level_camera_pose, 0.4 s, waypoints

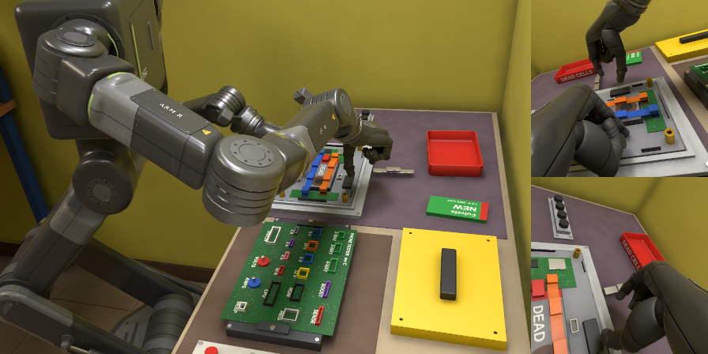R 148 591 973, 0 98 17, 83 -10 55, 30, tips 15 13 125, 15 71 126, 7 43 74, -10 40 66, -22 39 60. L 6 620 992, 23 87 -43, -96 27 3, 0, tips 21 -44 80, 17 -46 124, 6 -44 74, -10 -40 66, -23 -38 60. Base. Camera 636, -5 53 85, 100 10 0
R537648493500598517583490555030t500500500i500500500m500500500r500500500l500500500 L502655498523587457404527503000t500500500i500500500m500500500r500500500l500500500 B500500500

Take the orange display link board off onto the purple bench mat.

R526646488505597524599492513013t500512499i500493500 L501659498521588458403525504000i497486503
